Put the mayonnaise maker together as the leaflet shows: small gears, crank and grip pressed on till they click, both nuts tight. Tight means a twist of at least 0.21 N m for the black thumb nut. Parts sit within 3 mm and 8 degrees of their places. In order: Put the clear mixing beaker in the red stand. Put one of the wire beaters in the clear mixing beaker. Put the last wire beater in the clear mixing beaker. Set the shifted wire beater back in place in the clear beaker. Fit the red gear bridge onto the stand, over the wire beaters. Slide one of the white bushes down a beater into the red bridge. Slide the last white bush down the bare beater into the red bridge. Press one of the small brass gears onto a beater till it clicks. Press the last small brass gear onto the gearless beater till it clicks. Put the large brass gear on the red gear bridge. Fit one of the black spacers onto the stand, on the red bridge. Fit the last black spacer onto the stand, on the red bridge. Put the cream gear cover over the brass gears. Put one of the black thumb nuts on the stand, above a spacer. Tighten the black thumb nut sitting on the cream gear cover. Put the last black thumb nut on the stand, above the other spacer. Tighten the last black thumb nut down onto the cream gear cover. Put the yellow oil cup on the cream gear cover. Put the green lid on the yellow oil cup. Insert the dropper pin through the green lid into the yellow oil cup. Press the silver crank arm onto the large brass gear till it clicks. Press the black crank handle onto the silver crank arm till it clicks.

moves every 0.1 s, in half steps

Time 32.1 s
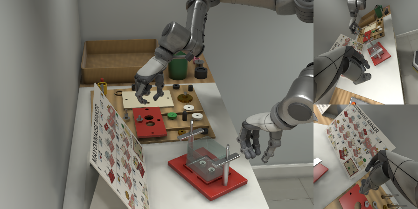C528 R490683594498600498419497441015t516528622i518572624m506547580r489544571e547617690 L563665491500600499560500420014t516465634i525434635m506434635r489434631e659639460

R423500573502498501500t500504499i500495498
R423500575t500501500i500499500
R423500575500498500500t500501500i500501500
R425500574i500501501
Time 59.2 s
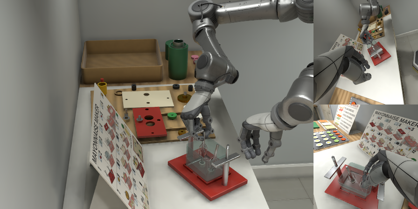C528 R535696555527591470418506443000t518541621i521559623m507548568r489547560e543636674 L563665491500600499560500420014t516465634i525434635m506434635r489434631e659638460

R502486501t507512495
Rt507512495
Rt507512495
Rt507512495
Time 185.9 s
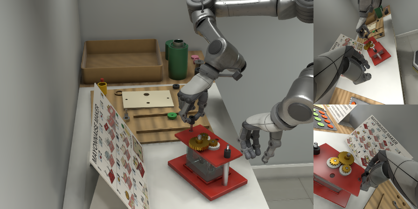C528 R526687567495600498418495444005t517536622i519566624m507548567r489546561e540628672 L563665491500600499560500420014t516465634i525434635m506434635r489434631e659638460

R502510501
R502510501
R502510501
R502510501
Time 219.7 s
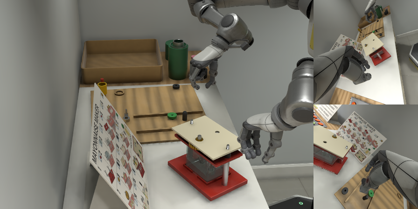C528 R537679610493599489412489454013t516530623i518572624m507547580r489543571e543634714 L563665491500600500560500420014t516465634i525434635m506434635r489434631e660634482

L517498475500496500500e509490496 B498492494
L512498481 B498493496
L508498489 B498495497
L507498495 B499497498
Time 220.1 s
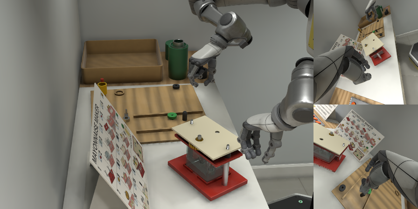C528 R537680615493599489411489455013t516530623i518572624m507547580r489543571e544634719 L563665491500600500560500420014t516465634i525434635m506434635r489434631e660633484

L506498497
hold
hold
hold
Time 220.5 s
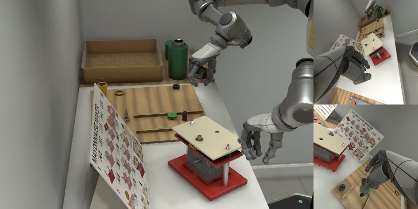C528 R537679615493599489411489455013t516530623i518572624m507547580r489543571e544634720 L564666490500600500560500420014t516465634i525434635m506434635r489434631e660633484

hold
R504518500501502498500t500499500i500501500
R505540494504506497500t499496500i499504500
R509564487504508497500t499492500i499507500
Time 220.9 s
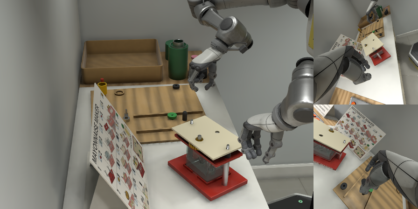C528 R537685614494599491410491457017t516528623i517574624m507547580r489543571e544637718 L564665491500600500560500420014t516465634i525434635m506434635r489434631e660633484

R511578483506510497500i499507500
R514590482507512495500e504558454
R514592482506512497500e506556454
R513588484506510497500e511556458
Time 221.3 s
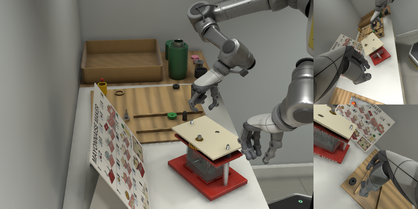C528 R540705610497600496407496465025t515522623i517580624m507547580r489543571e545649709 L564666490500600500560500420014t516465634i525434635m506434635r489434631e660633484

R511574488505510498500e512548464
R509556491504506497500
R505536494503504499500
R503518499
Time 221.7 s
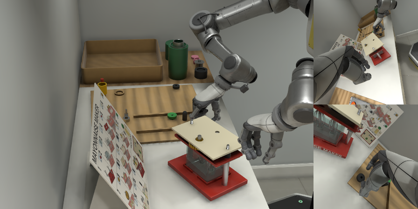C528 R541716608498600500405498469025t515522623i517580624m507547580r489543571e547657703 L564666490500600500560500420014t516465634i525434635m506434635r489434631e660633484

hold
hold
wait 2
R501500503
R500500504
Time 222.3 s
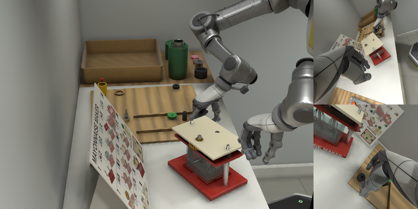C528 R541716608498600500405498469025t515522623i517580624m507547580r489543571e547658703 L564666490500600500560500420014t516465634i525434635m506434635r489434631e660633484

hold
R500498504
hold
hold
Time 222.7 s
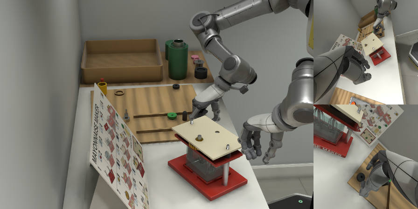C528 R541716608498600499405498469025t515522623i517580624m507547580r489543571e547658704 L564666490500600500560500420014t516465634i525434635m506434635r489434631e660633484

R502514501499500502500
R501530498
R501536498499500502500
R499528502
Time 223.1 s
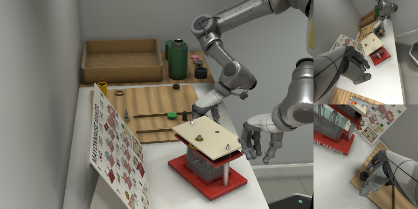C528 R541722607497600499405497469025t515522623i517580624m507547580r489543571e549661703 L564666490500600500560500420014t516465634i525434635m506434635r489434631e660633484

R503516504
hold
R501500503
hold
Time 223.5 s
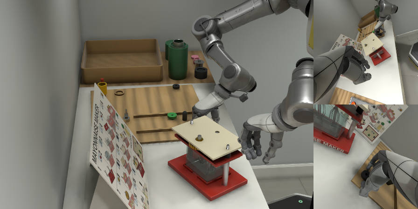C528 R541723608497600499405497469025t515522623i517580624m507547580r489543571e550662703 L564666490500600500560500420014t516465634i525434635m506434635r489434631e660633484

Rt500503500i500497500
Rt501506500i501494500
hold
Rt501505500i501494500
